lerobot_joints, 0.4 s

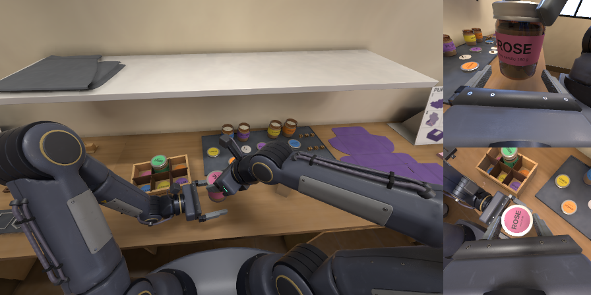R joints -21 -9 15 129 -8 37 -8, 319 -36 207, 39 45 -81, 72 -69 -3, 66. L joints -10 37 -9 140 100 67 2, 318 -36 104, 15 -98 -14, -99 -16 0, 110. Torso joints 420. Base. Head -8 46. Camera 51 -11 635, 68 -9 -73, -13 -99 0
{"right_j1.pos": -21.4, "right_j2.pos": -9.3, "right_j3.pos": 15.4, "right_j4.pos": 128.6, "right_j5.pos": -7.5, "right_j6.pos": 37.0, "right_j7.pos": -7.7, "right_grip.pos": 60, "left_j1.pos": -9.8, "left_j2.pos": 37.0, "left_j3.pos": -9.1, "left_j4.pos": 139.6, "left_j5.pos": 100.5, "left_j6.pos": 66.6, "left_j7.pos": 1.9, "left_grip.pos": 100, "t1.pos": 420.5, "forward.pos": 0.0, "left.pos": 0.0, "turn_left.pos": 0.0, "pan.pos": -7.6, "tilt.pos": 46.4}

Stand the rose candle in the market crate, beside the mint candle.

{"right_j1.pos": -24.3, "right_j2.pos": 1.5, "right_j3.pos": 19.9, "right_j4.pos": 112.0, "right_j5.pos": -12.5, "right_j6.pos": 44.3, "right_j7.pos": -2.0, "right_grip.pos": 51, "left_j1.pos": -9.8, "left_j2.pos": 37.0, "left_j3.pos": -9.1, "left_j4.pos": 139.6, "left_j5.pos": 100.5, "left_j6.pos": 66.6, "left_j7.pos": 1.9, "left_grip.pos": 100, "t1.pos": 420.5, "forward.pos": -0.2, "left.pos": -0.1, "turn_left.pos": 0.0, "pan.pos": -7.5, "tilt.pos": 46.4}
